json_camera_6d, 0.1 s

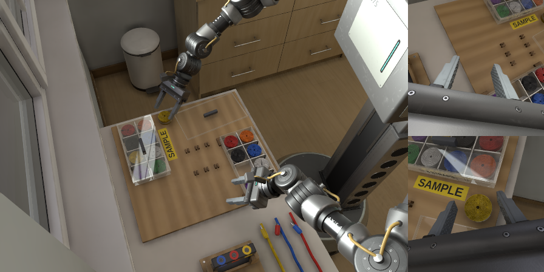R -156 -98 1340, -48 82 30, -74 -56 37, 69. L 90 168 1033, -68 23 70, 27 -80 53, 56. Base. Camera 1852, 0 -55 -83
{"right": {"position": [-0.156, -0.098, 1.340], "rotation": [-0.479, 0.045, -0.876, -0.736, -0.564, 0.374], "gripper": 0.069}, "left": {"position": [0.090, 0.168, 1.033], "rotation": [-0.682, -0.548, -0.484, 0.271, -0.804, 0.529], "gripper": 0.056}, "base": [0.000, 0.000, 0.000]}

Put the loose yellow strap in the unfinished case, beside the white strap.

{"right": {"position": [-0.156, -0.092, 1.348], "rotation": [-0.479, 0.045, -0.876, -0.736, -0.565, 0.374], "gripper": 0.069}, "left": {"position": [0.090, 0.168, 1.033], "rotation": [-0.682, -0.548, -0.484, 0.271, -0.804, 0.529], "gripper": 0.056}, "base": [0.000, 0.000, 0.000]}
